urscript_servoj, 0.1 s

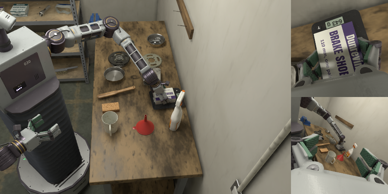R joints 16 22 1 124 -71 85 -55, 437 -92 381, -6 100 -7, 97 8 22, 112. L joints 68 79 -91 90 -125 57 77, 571 641 39, 31 37 -87, 77 -64 0, 98. Torso joints 440. Camera 1176 -372 1362, -40 52 -75, 77 64 4
servoj([0.2726, 0.3757, 0.0225, 2.1565, -1.2435, 1.4790, -0.9669]) # right
rq_move(0) # right
servoj([1.1945, 1.3875, -1.5945, 1.5746, -2.1840, 0.9935, 1.3360]) # left
rq_move(31) # left
set_torso([0.440])

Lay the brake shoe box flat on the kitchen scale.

servoj([0.2745, 0.3751, 0.0210, 2.1549, -1.2443, 1.4786, -0.9665]) # right
servoj([1.1892, 1.3863, -1.5967, 1.5716, -2.1804, 0.9805, 1.3398]) # left
rq_move(1) # left
